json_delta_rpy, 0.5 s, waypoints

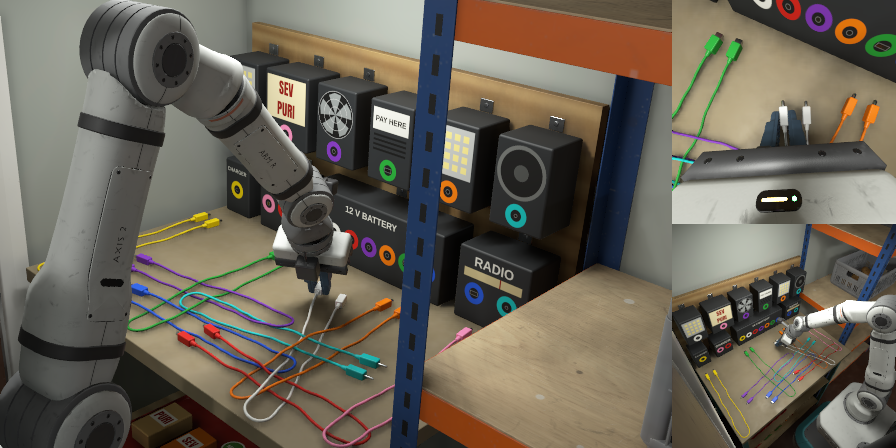R 566 128 33, 42 26 -87, 53 -85 0, 11. Camera -289 -744 667, 65 64 -40, 71 -70 4

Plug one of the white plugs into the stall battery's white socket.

{"arm": {"position": {"x": -0.1, "y": -0.1, "z": 27.1}, "rotation": {"roll": 0.0, "pitch": 0.0, "yaw": 0.5}, "grip": 0.00}}
